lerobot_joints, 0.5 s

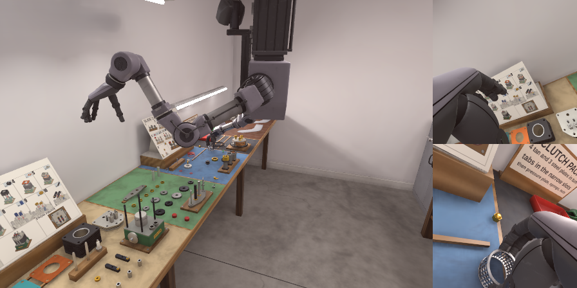R joints 1 39 52 22 -29 37, 373 -694 849, 0 0 -100, 71 -71 0, 47, tips 15 15 124, 23 76 125, 5 76 125, -11 40 63, -27 38 57. L joints 56 27 95 28 -114 3, 593 425 1370, 0 0 -100, -100 0 0, 96, tips 15 12 123, 26 -105 124, 5 -106 125, -16 -106 122, -40 -102 103. Torso joints 789. Base. Camera 76 1305 1618, 12 -93 -35, -99 -13 0
{"right_j1.pos": 0.9, "right_j2.pos": 39.0, "right_j3.pos": 52.2, "right_j4.pos": 21.5, "right_j5.pos": -29.2, "right_j6.pos": 36.8, "right_grip.pos": 49, "right_thumb_x.pos": 14.9, "right_thumb_y.pos": 14.6, "right_thumb_z.pos": 124.2, "right_index_x.pos": 23.1, "right_index_y.pos": 76.1, "right_index_z.pos": 124.8, "right_middle_x.pos": 5.0, "right_middle_y.pos": 76.4, "right_middle_z.pos": 125.1, "right_ring_x.pos": -11.4, "right_ring_y.pos": 40.1, "right_ring_z.pos": 62.7, "right_little_x.pos": -27.2, "right_little_y.pos": 37.9, "right_little_z.pos": 56.8, "left_j1.pos": 56.3, "left_j2.pos": 26.5, "left_j3.pos": 95.5, "left_j4.pos": 27.5, "left_j5.pos": -114.2, "left_j6.pos": 2.7, "left_grip.pos": 100, "left_thumb_x.pos": 15.0, "left_thumb_y.pos": 12.0, "left_thumb_z.pos": 123.1, "left_index_x.pos": 25.9, "left_index_y.pos": -105.4, "left_index_z.pos": 124.4, "left_middle_x.pos": 5.0, "left_middle_y.pos": -106.2, "left_middle_z.pos": 125.3, "left_ring_x.pos": -16.1, "left_ring_y.pos": -106.3, "left_ring_z.pos": 121.7, "left_little_x.pos": -39.7, "left_little_y.pos": -102.0, "left_little_z.pos": 103.2, "t1.pos": 788.5, "forward.pos": 0.0, "left.pos": 0.0, "turn_left.pos": 0.0}

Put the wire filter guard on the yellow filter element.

{"right_j1.pos": -6.3, "right_j2.pos": 43.1, "right_j3.pos": 63.4, "right_j4.pos": 23.5, "right_j5.pos": -31.7, "right_j6.pos": 33.2, "right_grip.pos": 33, "right_thumb_x.pos": 15.1, "right_thumb_y.pos": 20.7, "right_thumb_z.pos": 123.9, "right_index_x.pos": 23.1, "right_index_y.pos": 72.3, "right_index_z.pos": 124.7, "right_middle_x.pos": 5.0, "right_middle_y.pos": 73.5, "right_middle_z.pos": 124.4, "right_ring_x.pos": -11.5, "right_ring_y.pos": 41.5, "right_ring_z.pos": 58.9, "right_little_x.pos": -27.2, "right_little_y.pos": 37.9, "right_little_z.pos": 54.9, "left_j1.pos": 56.3, "left_j2.pos": 26.5, "left_j3.pos": 95.5, "left_j4.pos": 27.5, "left_j5.pos": -114.2, "left_j6.pos": 2.7, "left_grip.pos": 100, "left_thumb_x.pos": 15.0, "left_thumb_y.pos": 11.9, "left_thumb_z.pos": 123.1, "left_index_x.pos": 25.9, "left_index_y.pos": -105.4, "left_index_z.pos": 124.4, "left_middle_x.pos": 5.0, "left_middle_y.pos": -106.2, "left_middle_z.pos": 125.3, "left_ring_x.pos": -16.1, "left_ring_y.pos": -106.3, "left_ring_z.pos": 121.7, "left_little_x.pos": -39.7, "left_little_y.pos": -102.0, "left_little_z.pos": 103.2, "t1.pos": 788.7, "forward.pos": -0.1, "left.pos": -0.1, "turn_left.pos": 0.0}
